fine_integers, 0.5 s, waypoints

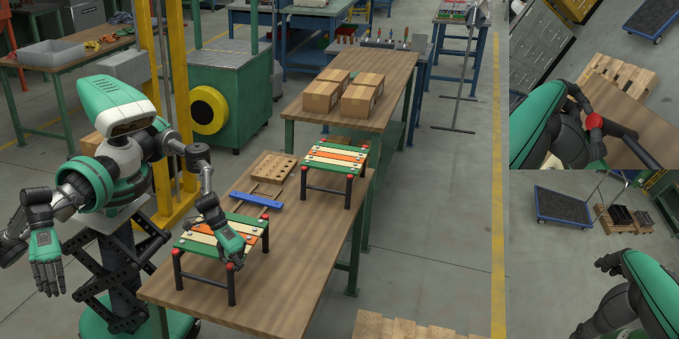R 286 -576 305, 0 1 -100, 70 -71 0, 96, tips 15 -12 123, 21 106 124, 4 106 125, -13 107 122, -28 104 102. L 610 -212 153, 1 2 -100, -94 34 0, 10, tips 17 -31 106, 17 -66 107, 7 -45 63, -10 -43 56, -22 -42 51. Base. Camera 1175 -1304 1179, -35 80 -48, 92 39 -2
28624,-57649,30535,-29038,-11840,-80,9600,1497,-1205,12306,2109,10566,12423,397,10634,12532,-1253,10670,12162,-2813,10437,10222,61036,-21187,15295,-17904,25594,170,1005,1731,-3053,10614,1744,-6604,10696,655,-4513,6318,-999,-4274,5639,-2214,-4179,5102,0,0,0

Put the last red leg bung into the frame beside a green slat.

28658,-57645,30531,-29039,-11840,-76,9600,1492,-1200,12307,2112,10562,12425,393,10631,12533,-1256,10666,12164,-2815,10434,10224,61048,-21131,15067,-17917,25597,163,658,1746,-3245,10528,1747,-6390,10596,655,-4413,6518,-999,-4174,5839,-2114,-4079,5302,-10,14,1
